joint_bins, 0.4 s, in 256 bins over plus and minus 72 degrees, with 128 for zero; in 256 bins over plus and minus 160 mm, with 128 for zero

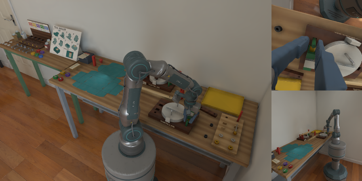R joints 36 0 128 1 52 -41, 325 -208 94, 1 2 -100, -7 100 2, 20. Torso joints 62. Base. Camera -508 -497 987, 60 50 -62, 63 -78 -2

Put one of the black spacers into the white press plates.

137 135 117 133 133 150 75 128 128 128 128
